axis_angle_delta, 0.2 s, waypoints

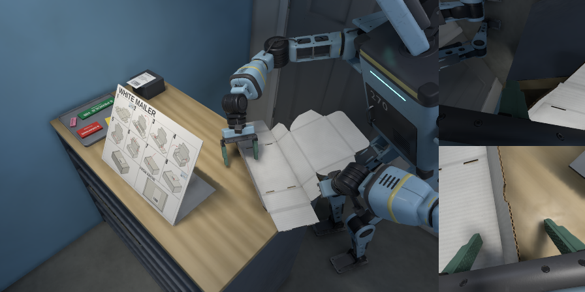R 605 -73 19, 1 50 -86, 100 0 2, 104. L 370 145 25, -14 -46 -88, 99 -8 -12, 0. Base. Camera 863 635 836, -17 -69 -71, -97 26 -2

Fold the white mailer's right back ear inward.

right position: 0.0 0.1 -1.3; rotation: -0.33 -0.94 -0.11 1.7; gripper: 10.4
left position: 2.7 -0.4 1.8; rotation: 0.99 0.16 0.02 4.5
base: 0.0 0.0 0.0
